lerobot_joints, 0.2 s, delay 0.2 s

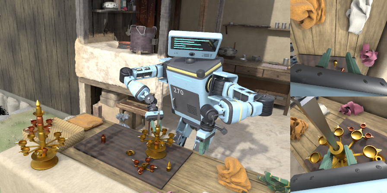R joints 106 23 -112 116 38 -34 -125, 417 74 188, 29 68 -68, 92 -39 0, 33. L joints 115 75 -100 105 91 -87 -52, 435 437 237, -1 0 -100, 99 14 -1, 43. Torso joints 469. Base. Camera 1367 1027 900, -62 -71 -34, -76 64 5
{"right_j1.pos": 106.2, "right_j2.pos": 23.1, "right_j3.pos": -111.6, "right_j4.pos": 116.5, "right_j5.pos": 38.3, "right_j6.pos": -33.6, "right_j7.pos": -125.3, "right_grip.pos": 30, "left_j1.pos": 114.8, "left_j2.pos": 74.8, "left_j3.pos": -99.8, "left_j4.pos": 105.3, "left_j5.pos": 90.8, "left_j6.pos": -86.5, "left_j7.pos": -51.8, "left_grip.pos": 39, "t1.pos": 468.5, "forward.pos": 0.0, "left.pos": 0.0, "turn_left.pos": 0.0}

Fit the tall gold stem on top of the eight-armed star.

{"right_j1.pos": 105.4, "right_j2.pos": 23.1, "right_j3.pos": -111.7, "right_j4.pos": 116.1, "right_j5.pos": 37.4, "right_j6.pos": -33.5, "right_j7.pos": -125.2, "right_grip.pos": 0, "left_j1.pos": 114.8, "left_j2.pos": 74.8, "left_j3.pos": -99.8, "left_j4.pos": 105.2, "left_j5.pos": 90.8, "left_j6.pos": -86.5, "left_j7.pos": -51.8, "left_grip.pos": 39, "t1.pos": 468.6, "forward.pos": 0.1, "left.pos": 0.0, "turn_left.pos": 0.0}
